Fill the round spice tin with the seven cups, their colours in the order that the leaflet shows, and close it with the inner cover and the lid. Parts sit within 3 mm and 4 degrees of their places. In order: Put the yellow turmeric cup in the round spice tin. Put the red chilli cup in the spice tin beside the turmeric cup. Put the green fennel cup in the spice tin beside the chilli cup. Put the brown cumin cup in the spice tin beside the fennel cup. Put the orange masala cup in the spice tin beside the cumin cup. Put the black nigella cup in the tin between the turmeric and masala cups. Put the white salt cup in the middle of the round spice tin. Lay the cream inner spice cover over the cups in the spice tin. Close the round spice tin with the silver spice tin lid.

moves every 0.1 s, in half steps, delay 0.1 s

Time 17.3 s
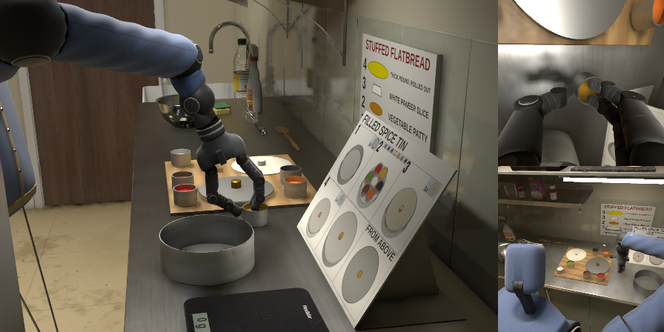C518 R498629579537593502593463506021t500477676i515521678m485521678e417518486

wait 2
Rt500504500i500495500m500495500
Rt500505500
Ri500495500m500495500
Rt500505500i500494500m500494500
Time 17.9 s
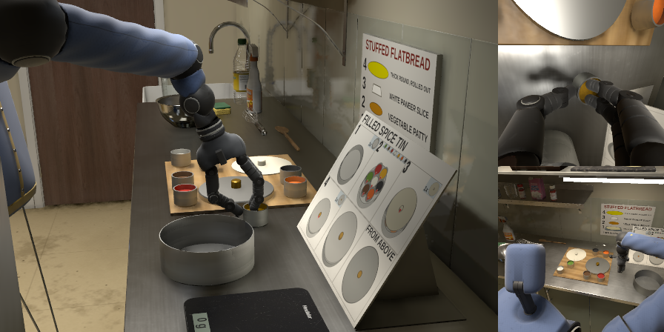C518 R498629579537593502593463506013t500481677i515517678m485517678e417517486

Rt500499500i500494500m500494500
Ri500494500m500494500
Ri500493499m500500499
Rt500502499i500498499m500498499
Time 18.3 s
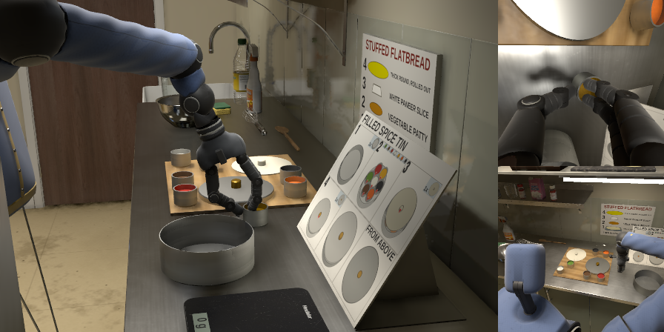C518 R498628579537593502593463506010t500480677i515513679m485513679e417517486

Rt500508498i500496498m500496498
Rt500512496i500493497m500492497
R497498502t500513495i500490496m500490496
R498486501e496492501
R498468501t500509496i500491496m500493497
